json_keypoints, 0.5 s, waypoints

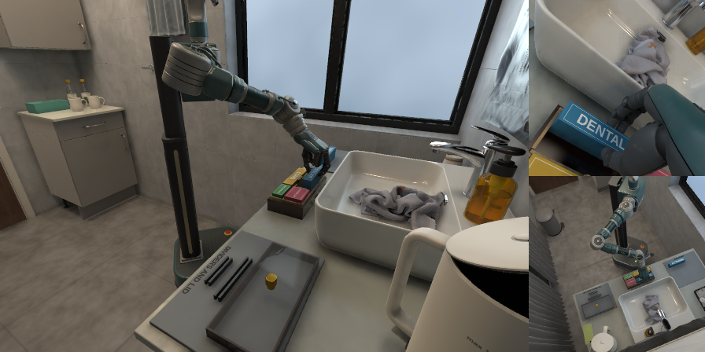R 356 -495 92, 1 -3 -100, 70 -71 3, 23, tips 15 27 124, 23 66 126, 7 66 125, -10 38 59, -21 40 53. Base. Camera -28 -1190 426, 26 87 -42, 96 -28 0
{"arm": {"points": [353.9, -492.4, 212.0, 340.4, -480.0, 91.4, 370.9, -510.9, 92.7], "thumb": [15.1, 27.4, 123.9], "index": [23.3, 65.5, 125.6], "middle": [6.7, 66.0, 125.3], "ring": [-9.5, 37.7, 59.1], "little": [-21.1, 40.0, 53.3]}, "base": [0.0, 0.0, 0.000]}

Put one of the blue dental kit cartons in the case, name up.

{"arm": {"points": [354.2, -492.7, 186.8, 345.9, -485.6, 66.4, 365.9, -505.8, 67.2], "thumb": [15.9, 36.8, 121.6], "index": [22.5, 59.9, 124.3], "middle": [6.5, 61.5, 123.9], "ring": [-9.6, 37.7, 58.9], "little": [-20.7, 40.1, 53.3]}, "base": [0.0, -0.2, 0.000]}
